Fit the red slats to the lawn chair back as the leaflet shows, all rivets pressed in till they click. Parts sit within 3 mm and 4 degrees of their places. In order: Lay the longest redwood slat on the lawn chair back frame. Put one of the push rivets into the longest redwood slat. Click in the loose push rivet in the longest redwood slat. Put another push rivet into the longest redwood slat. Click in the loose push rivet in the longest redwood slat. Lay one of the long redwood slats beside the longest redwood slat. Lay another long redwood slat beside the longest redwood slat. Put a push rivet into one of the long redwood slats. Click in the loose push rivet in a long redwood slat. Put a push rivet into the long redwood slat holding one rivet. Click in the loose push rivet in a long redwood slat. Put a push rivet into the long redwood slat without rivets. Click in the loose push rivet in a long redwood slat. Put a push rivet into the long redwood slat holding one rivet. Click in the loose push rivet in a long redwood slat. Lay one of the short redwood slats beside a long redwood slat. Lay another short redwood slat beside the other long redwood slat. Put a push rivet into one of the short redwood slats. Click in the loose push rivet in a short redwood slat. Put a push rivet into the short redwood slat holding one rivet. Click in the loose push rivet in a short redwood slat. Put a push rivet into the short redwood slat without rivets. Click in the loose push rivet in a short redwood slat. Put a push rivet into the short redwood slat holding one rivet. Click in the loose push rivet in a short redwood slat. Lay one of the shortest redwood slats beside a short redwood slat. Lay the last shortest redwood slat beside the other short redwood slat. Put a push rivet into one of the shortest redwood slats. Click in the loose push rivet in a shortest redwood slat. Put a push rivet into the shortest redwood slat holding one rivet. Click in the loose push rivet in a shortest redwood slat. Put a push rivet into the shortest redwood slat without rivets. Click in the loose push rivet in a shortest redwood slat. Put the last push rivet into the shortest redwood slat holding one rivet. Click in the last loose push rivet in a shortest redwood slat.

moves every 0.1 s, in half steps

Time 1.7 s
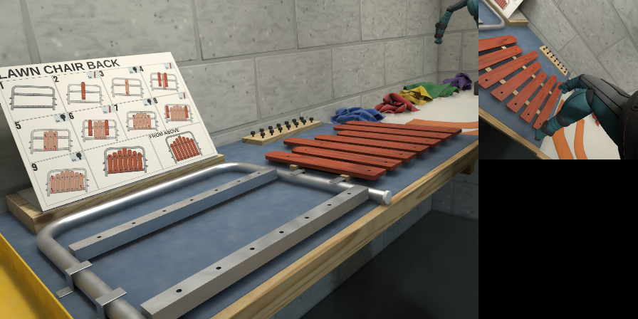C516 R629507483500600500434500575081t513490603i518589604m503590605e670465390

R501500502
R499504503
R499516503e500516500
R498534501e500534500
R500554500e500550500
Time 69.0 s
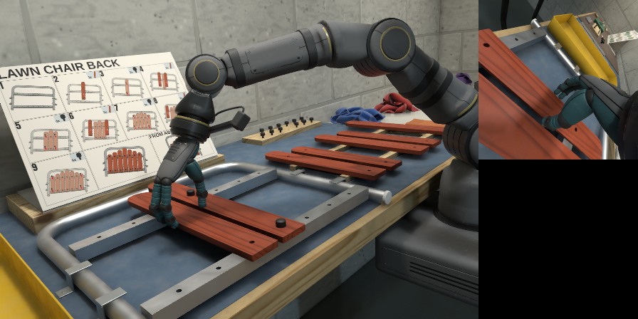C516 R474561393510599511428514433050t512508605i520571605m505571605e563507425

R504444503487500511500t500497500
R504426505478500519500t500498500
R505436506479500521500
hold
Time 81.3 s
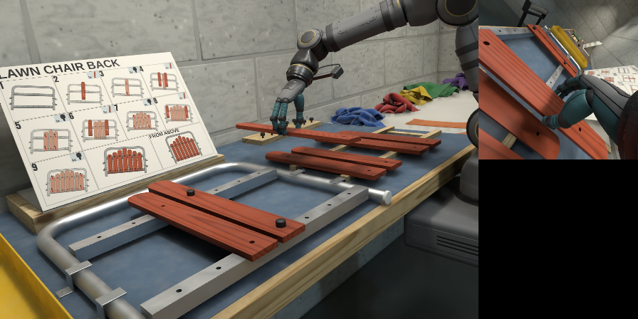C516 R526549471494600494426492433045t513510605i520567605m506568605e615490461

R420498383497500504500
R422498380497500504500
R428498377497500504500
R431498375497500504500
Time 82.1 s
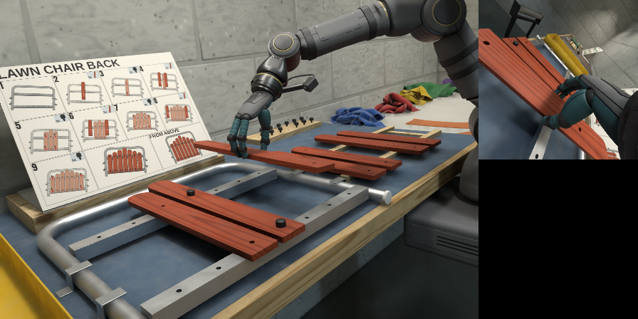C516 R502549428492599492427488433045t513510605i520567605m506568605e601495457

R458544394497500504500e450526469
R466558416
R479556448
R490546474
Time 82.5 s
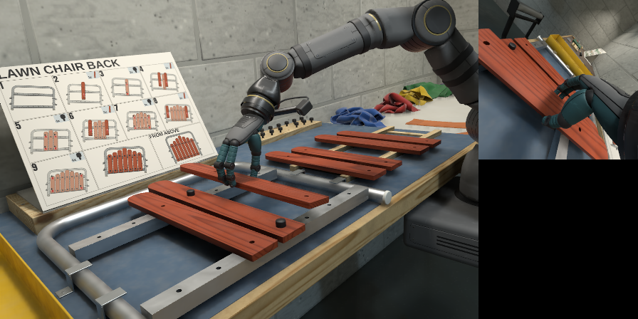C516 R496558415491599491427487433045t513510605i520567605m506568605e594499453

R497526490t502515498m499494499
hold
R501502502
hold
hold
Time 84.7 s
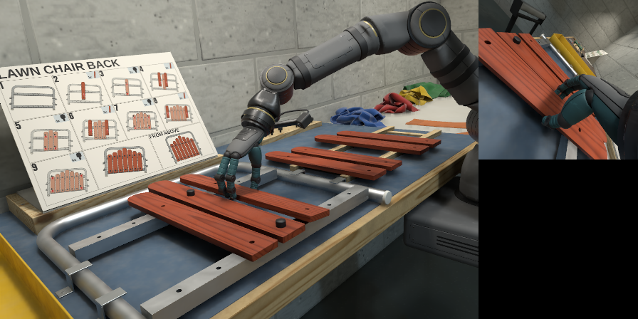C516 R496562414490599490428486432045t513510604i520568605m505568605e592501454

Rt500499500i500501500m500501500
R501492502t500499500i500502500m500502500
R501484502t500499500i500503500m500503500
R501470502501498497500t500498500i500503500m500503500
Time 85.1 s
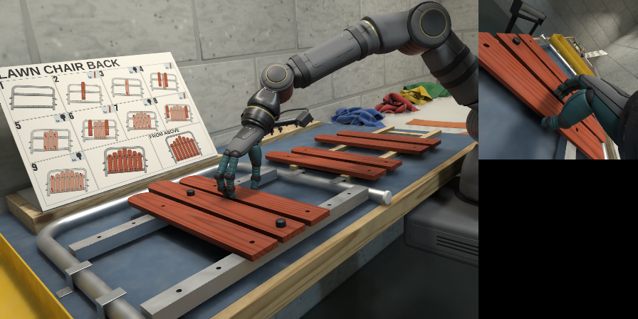C516 R496562414490599490428486432050t512508605i520570605m505570605e592501454

R500446500510498489500i500503500
R497426499519498480500
R497436499520500482500m500501500
R500460500514502489500
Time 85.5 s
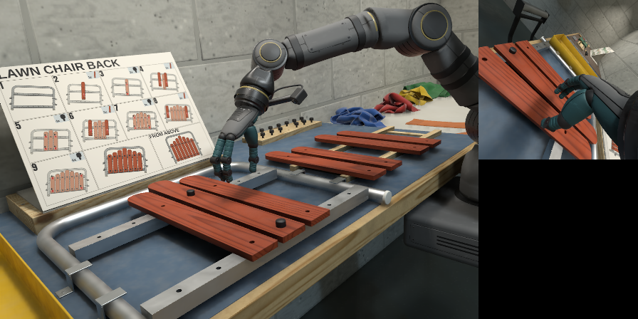C516 R496552414498600497429497430054t512506605i520572605m505572605e591502450

hold
hold
R501498502
hold
R502498508500502500500t501506500i500495500m500495500
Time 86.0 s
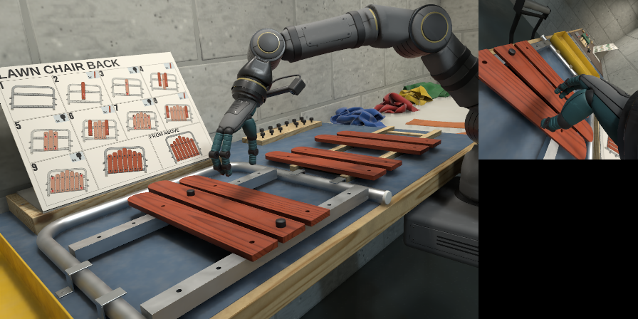C516 R496550414500600500428500431054t512506605i520572605m505572605e590502449

R506494517500504500500t501510500
R513490536500510500500t500505500i500495500m500495500
R521488563500518500500t500504500i500495500m500495500
R531490592499528503500t500503500i500495500m500495500
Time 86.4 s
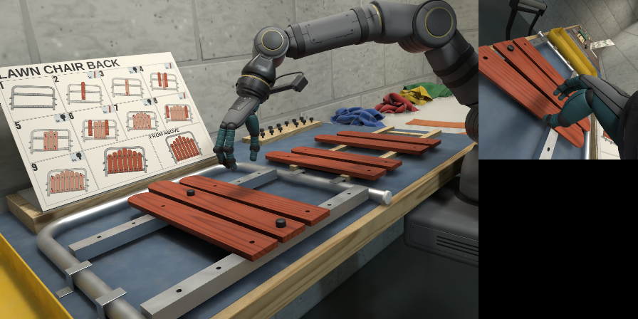C516 R498549420500600500424500435040t513513605i520566605m505566605e593500450

R536492616499534503500t500502500i500499500m500499500
R541494631499538503500t500507499i499497500m500497500
R540496638501540502500t500500499i500499500m501500500
R541498640501542502500t500505499i500496499m500497499
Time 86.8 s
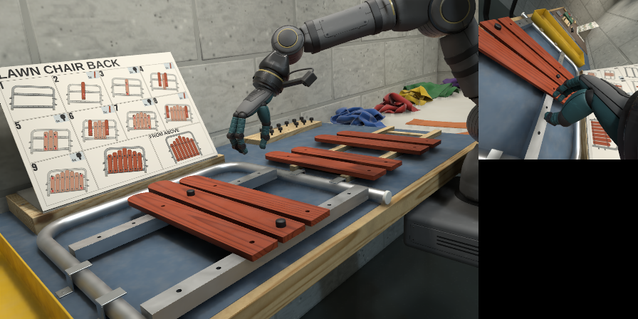C516 R504549441498600500412498453034t513517604i520563605m505563605e603494453

R539498641501542502500t500499500i500499500m500499500
R537498642501542502500
R535500643501542502500t500498501
R533500642501542502500
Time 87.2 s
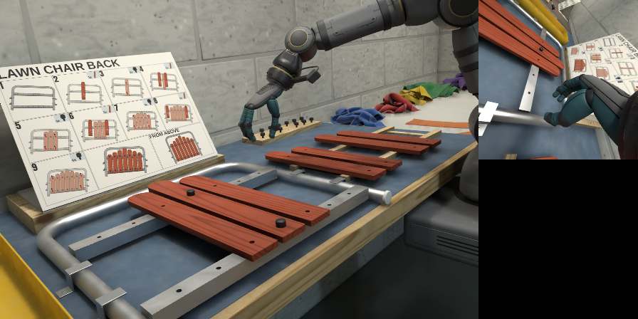C516 R509548460497600500404497472033t513517604i520562605m505562605e611491455

R531500643501542502500
R529498644502542504500
R529500644502542504500
R527500644502542504500
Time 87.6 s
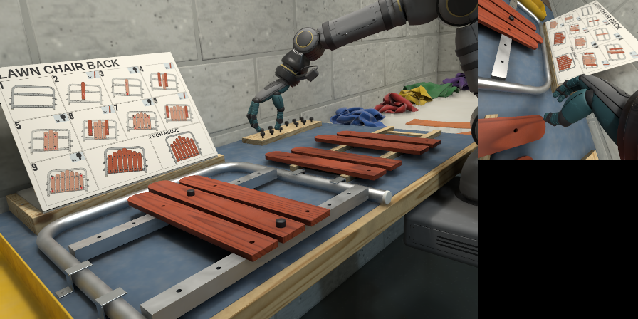C516 R515548486495600502400495498034t513516605i520562605m505562605e613490457

R526500643501542502500
R525500644501542502500
R523498644499544503500
R520500643500544504500
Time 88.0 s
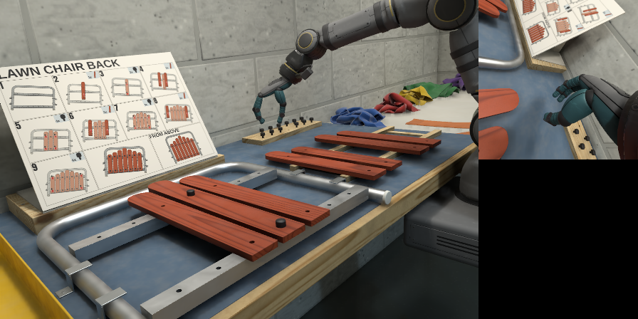C516 R518548510495600503403494522034t513516605i520562605m505562605e612491461

R517498643502542504500
R516500643502542504500
R514500644502542504500
R512500645502542504500
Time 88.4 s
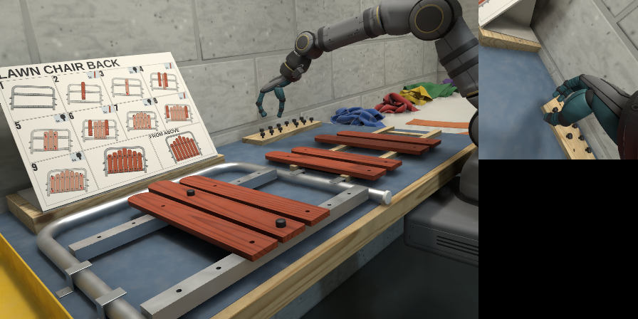C516 R521548533494600504411492544034t513516605i520562605m505562605e607495468

R510500646502542504500
R509504644502542504500
R508514642502542504500
R506530628502538504500
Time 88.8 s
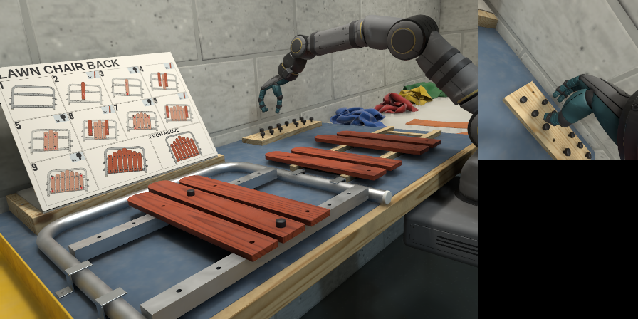C516 R522550556493600506424491564034t513516605i520562605m505562605e599504478

R503550607502532504500
R501556577501522502500
R502552546501514502500
R501536521
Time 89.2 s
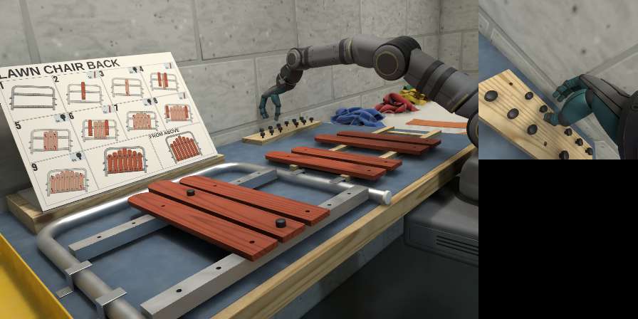C516 R522557568493600507432491573034t513516605i520562605m505562605e594516486

R502520508
hold
hold
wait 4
R497510499t500506500i500495500m500495500
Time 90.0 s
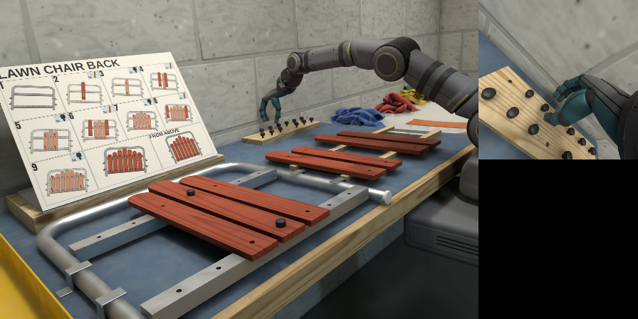C516 R523560569493599507433490573034t513516605i520562605m505562605e594516486

R495522498t500512500i500489500m500489500
R493532499t500513500i500488500m500488500
R496532500t500503499i500499499m500499499
R498524501t501508498i500496499m500497499
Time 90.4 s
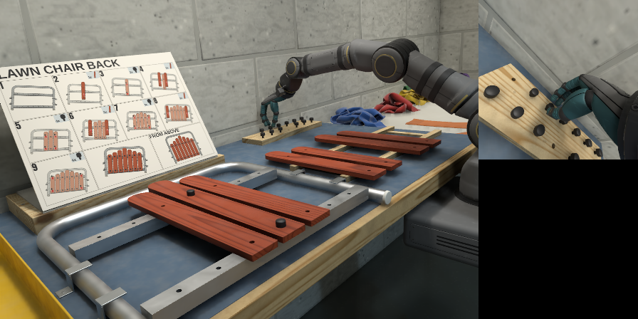C516 R522564569493599507433490573012t513527605i520552605m505552605e593517487

R501514502t500501500i500499500m500499500
R501506502t500504499i500497500m500497500
Rt500506498i499496499m500496499
Rt501510497i499495499m500495499
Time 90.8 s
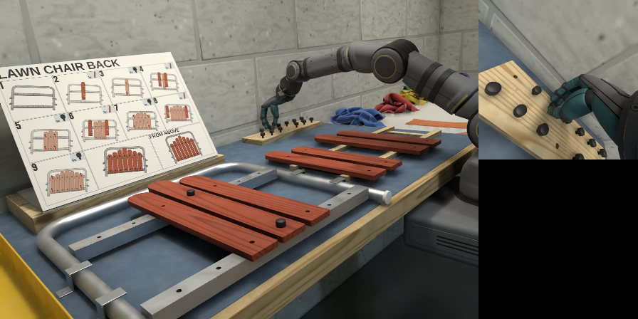C516 R522566569493599507433490573010t513529604i520551605m505552605e593517487

R500500500t501509497m500496498
Rm500496498
hold
hold
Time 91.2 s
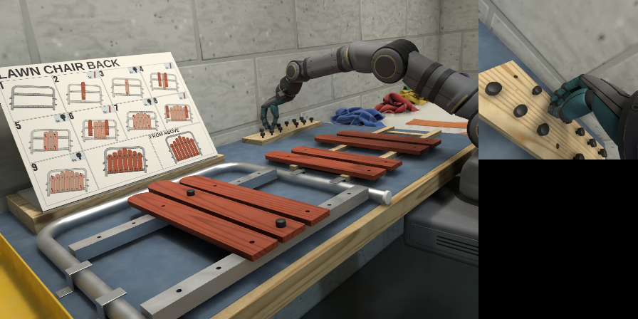C516 R522566569493599507433490573008t513530604i520550605m505551605e593517487

R501498502
R501488502
R501476502
R500456500
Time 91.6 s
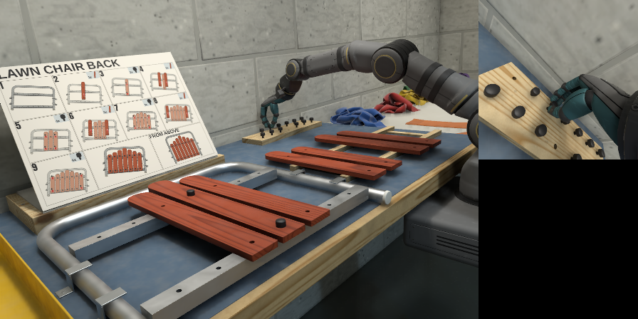C516 R521564569493599507433490573008t513530604i520550605m505551605e593517487

R500448500
R500456500
hold
hold
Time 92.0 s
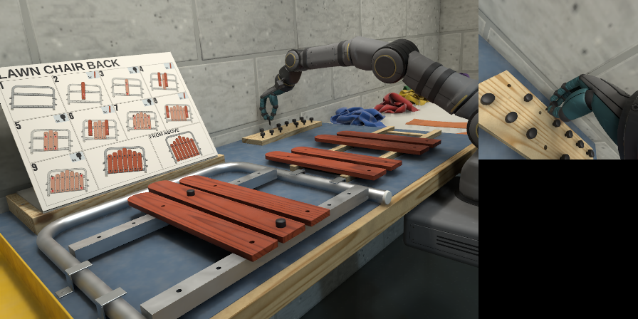C516 R521558569493599507433490573008t513530604i520550605m505551605e593517487

hold
hold
R501488497
R500476491
R498460468502498499500
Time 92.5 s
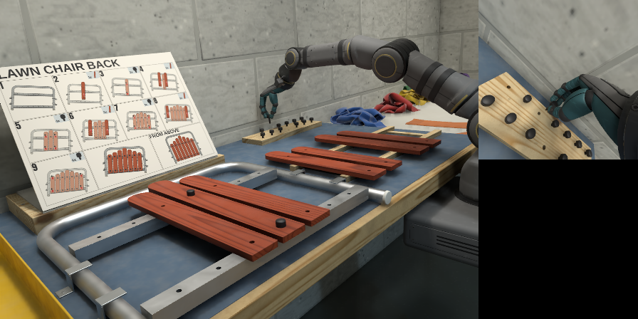C516 R521556569493599507433490573008t513530604i520550605m505551605e593517487

R496452442e506446448
R494456405500496500500e513424421
R492466382500494500500
R491480365500494500500
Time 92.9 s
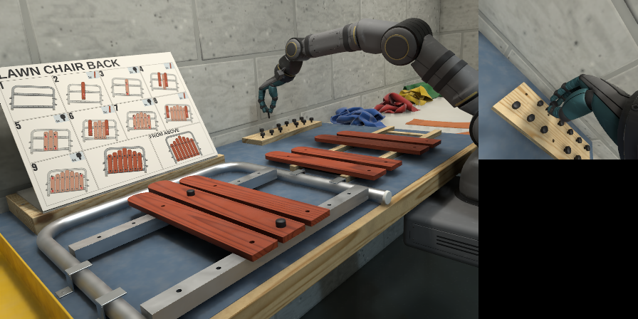C516 R520549556493599508432489572008t513530604i520550605m505551605e595506476

R491490360500494500500
R491496356500494500500
R492498358497494499500
R491500356497492499500
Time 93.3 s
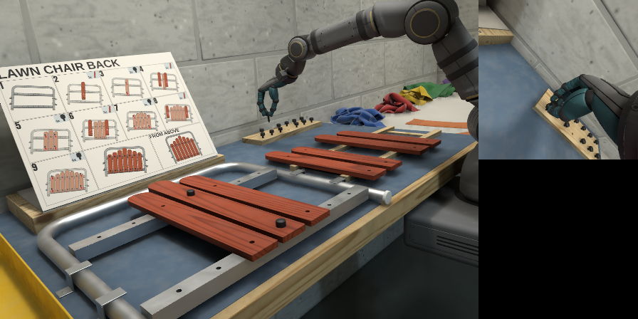C516 R518548533492599509429488570008t513530604i520550605m505551605e601496461

R490500358
R492500358499492498500
R492500358
R492500358499492498500
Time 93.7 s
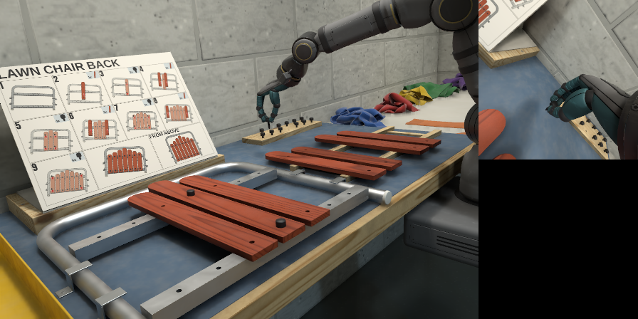C516 R517548507492599508426489567008t513530604i520550605m505551605e609491452

R492500358
R492500358500494500500
R493498357500494500500
R496498358500494500500
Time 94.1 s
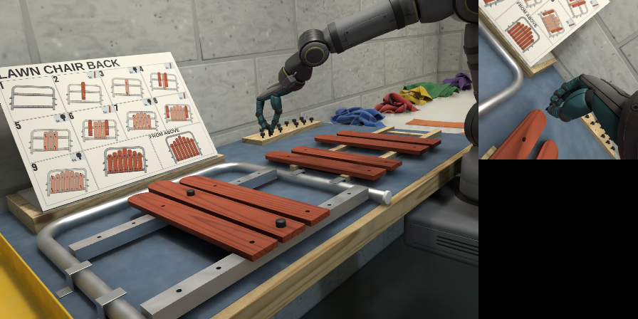C516 R515548483492599508424489564008t513530604i520550605m505551605e615489447

R496498358498492501500
R498500357
R498500357498494501500
R500500358499494498500t500508498m500495499
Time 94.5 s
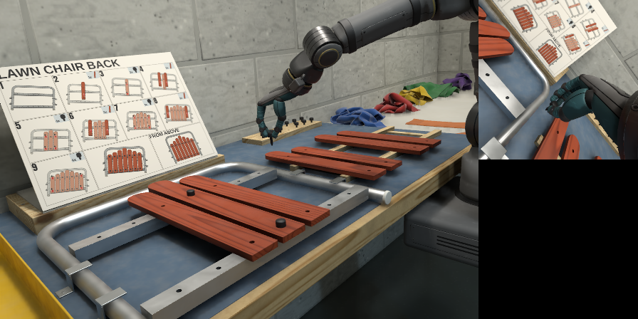C516 R515548460491599507422489561008t513530604i520550605m505551605e618488445

R503500359499492498500
R505500358
R505500358500494500500
R508498359500494500500
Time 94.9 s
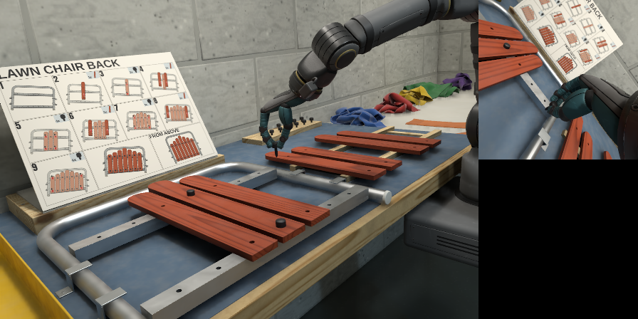C516 R515548437491599507420489559008t513530604i520550605m506551605e617489441

R509498358500492500500
R514498358
R517500359498494501500
R519502360498494501500
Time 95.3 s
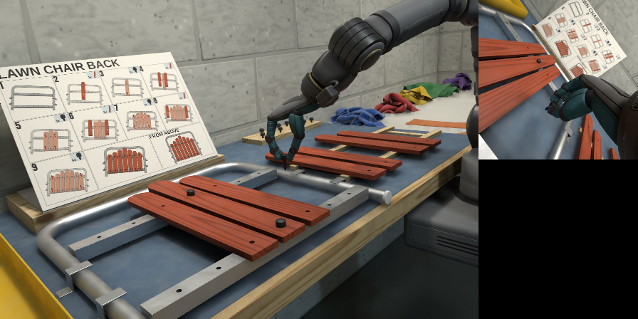C516 R517548416491599507418489556008t513530604i520550605m506551605e614491435

R521506363500492500500e484522443
R520512375
R519520391500494500500
R515522424
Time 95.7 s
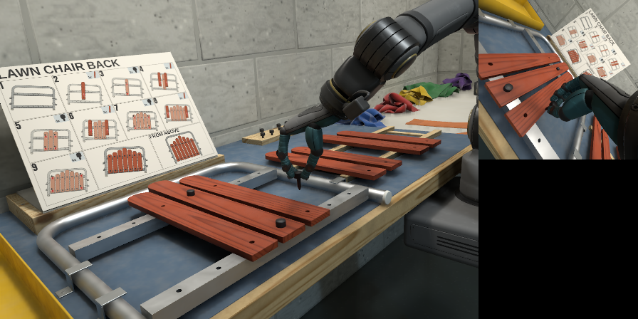C516 R520551393491599507416489553008t513530604i520550605m506551605e611494426

R511524453
R506516480
hold
hold
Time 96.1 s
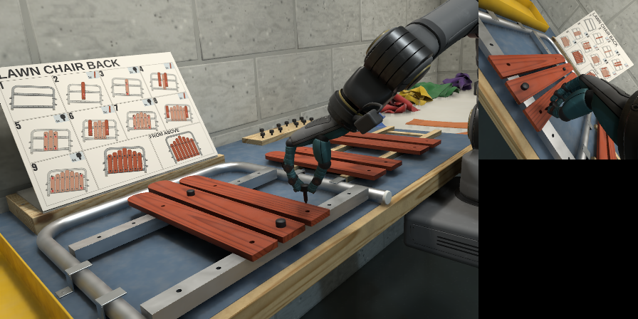C516 R521553388491599507415489552008t513530604i520550605m506551605e610496423

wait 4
R501502502
R501506502497500499500i500497499m499495497
R500510500
R500512500
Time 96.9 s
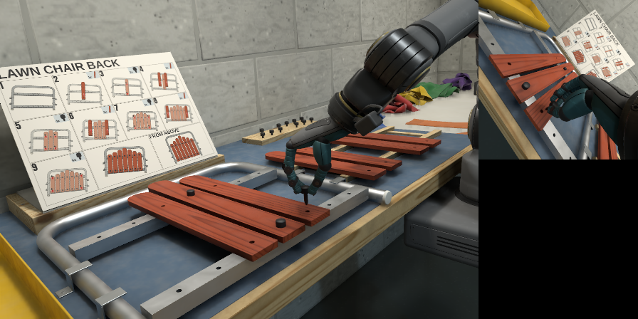C516 R521554388491599506415489552008t513530604i520550605m505550605e610496423

R500514500
R501514502
R501514502
R501512502
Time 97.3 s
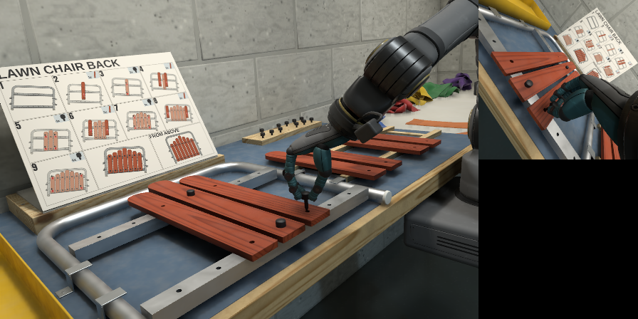C516 R521557388491599505415490552008t513530604i520550605m505550604e609496422

R501512502
R498508501
R497508499
R496508500
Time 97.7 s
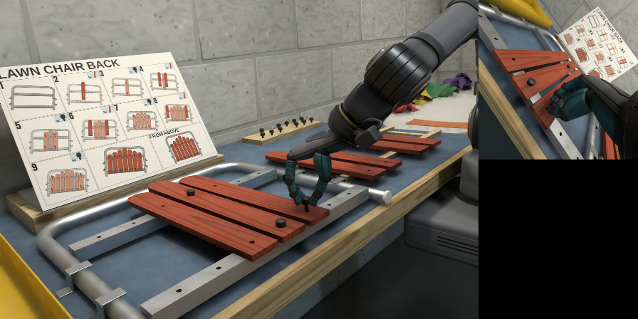C516 R521558388491599506415490552008t513530604i520550605m505550604e609497422

R498510501
R499510503
R501510502
hold
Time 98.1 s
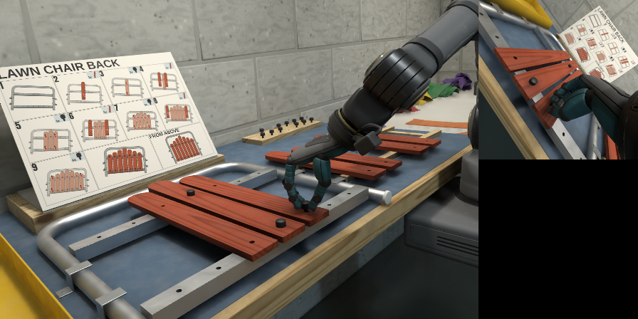C516 R521560387491599505415490552008t513529604i520550605m505550604e609497421

hold
hold
hold
R500498504t500505498i500498499m500498499
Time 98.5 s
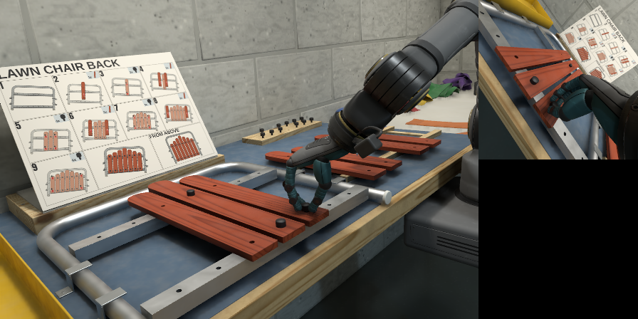C516 R521561387491599505415490552008t513529604i520550605m505550604e609497421

R500496504t500501500i500499500m500499500
Rt500499500i500501500m500501500
R499492503499500498500t500498500i500502500m500502500
R497484504493500490500t500498500i500503500m500502500
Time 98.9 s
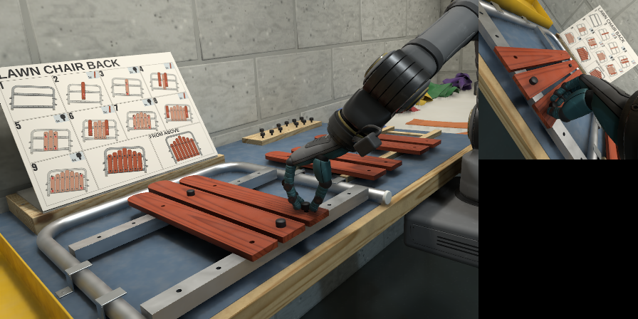C516 R521560387492600505415490552012t513527604i520551605m505552605e609497421

R496476506489498481500t500498500i500503500m500503500
R496480506487498482500t500498500i500503500m500502500
Rt500498500
R499494503t500498500
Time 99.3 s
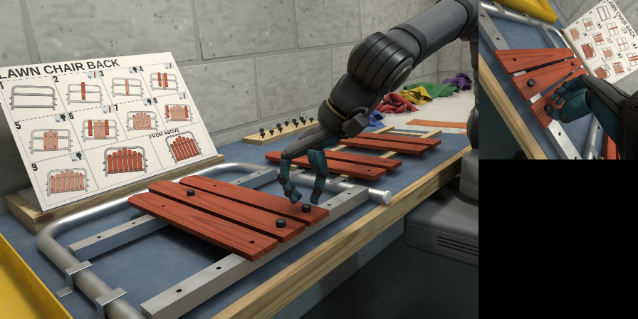C516 R521558388500600499415500552017t513525604i520554605m505554605e607497423

hold
hold
Rt500499500
Rm501501500
hold
R500500504
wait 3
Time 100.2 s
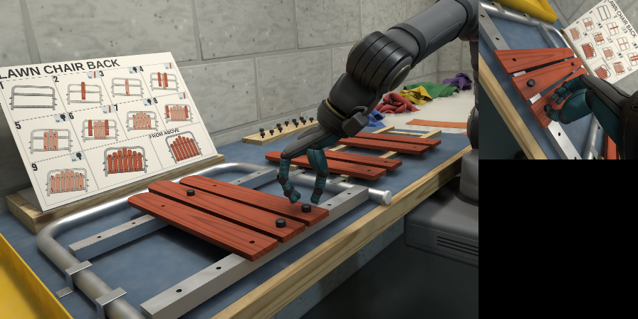C516 R520557388500600499415501552019t513524604i520555605m506555605e607497423

hold
R501500502502502499500t500504500i500496500m500496500
R502500499503502501500
R502502499t500504500i500495500m500496500
R500502500t500504500i500495500m500496500
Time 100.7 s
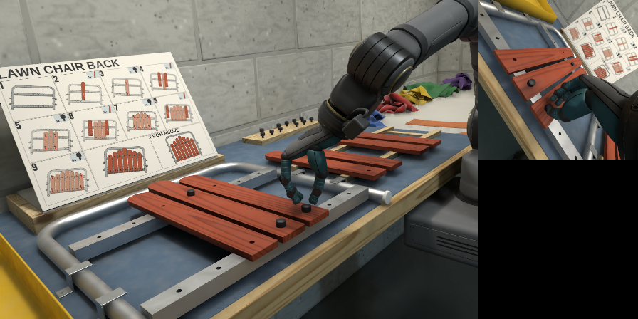C516 R521558388500600500415500553012t513527604i520551605m506552605e607497423

R501506502t500504500i500495500m500496500
R501508502t500504500i500495500m500496500
R501510502t500504500i500495500m500496500
R501510502t500504500i499495500m500496500
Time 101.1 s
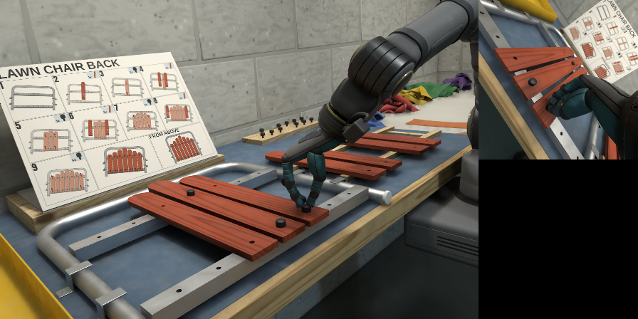C516 R521559388500600501415499553002t513531604i521545606m506547605e607498422

R501512502t500504500m500496500
R501516502t500505500m500496501
R501520502t500504499i500497499m499499500
R503524501t500508497i499496498m499497499
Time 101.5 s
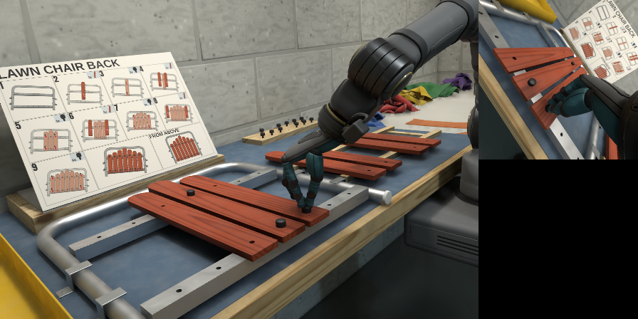C516 R520559388499600500415499553000t513532605i520541605m505545605e607498422

R501498502t501512495i499494498m499495498
Rt501513495
hold
Rt501511496i499497499
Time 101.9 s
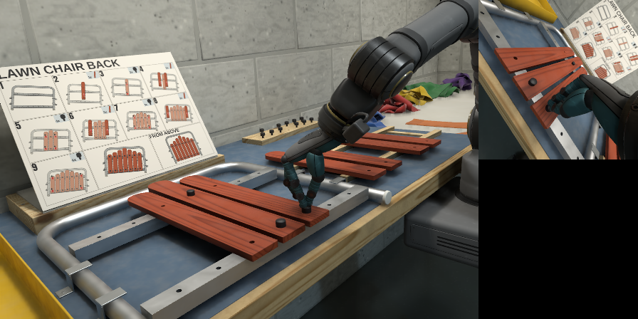C516 R520559388500600501415500553000t512535604i520539605m505542604e607498422

Rt502510497
hold
R502496504m500497499
R501492502t502510496
R501488502
Rt501510496
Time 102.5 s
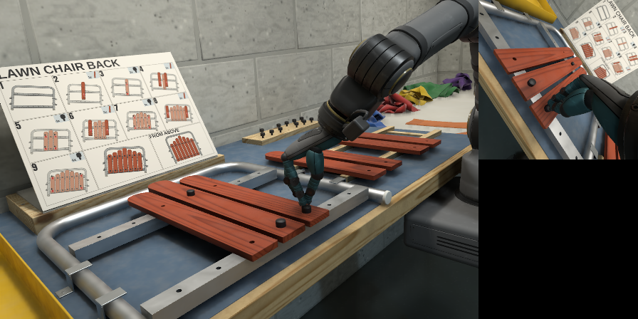C516 R521558388500600501415500553000t512537604i520540605m505542605e607498422

Ri498496498
hold
Rt501503500i499499500m500499500
hold
Rt501503499m500499499
R500490504t501498500i500503501m500503500
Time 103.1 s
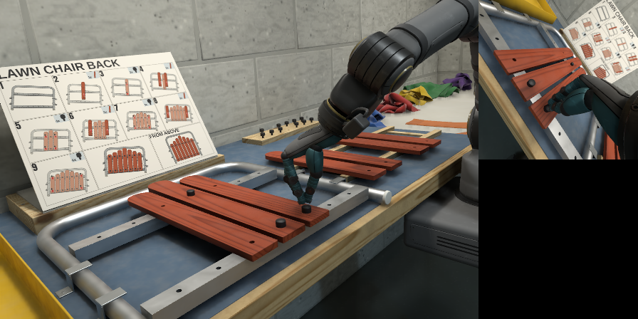C516 R521557388500600501415500553000t512536605i520542605m505543605e607497423

R499478512500502500500t500489500i502511501m500512500
R493464532t500481500i501518500m500515500
R487454557t500482500i500517500m500516500
R481456589501502502500i499512499
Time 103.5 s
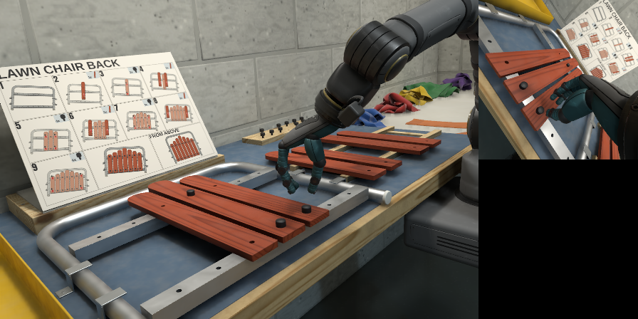C516 R520553391500600501415500553023t513521605i521557606m505557605e607496425

R478464615501504502500t500495500i499506499
R477478633501506502500
R477488642501506502500
R480496643503506501500
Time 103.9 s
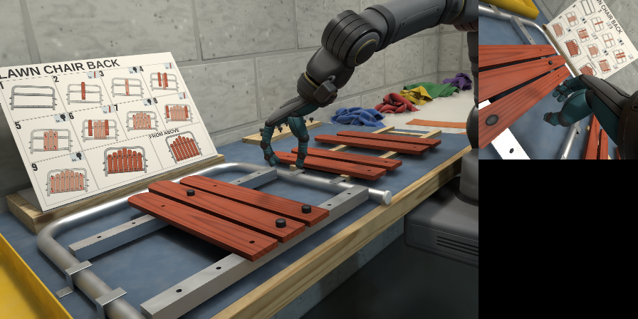C516 R516549410499600501417499555034t513516605i520562605m505562605e610493432

R481498645
R485500645503506501500
R488498646502506504500
R491498644
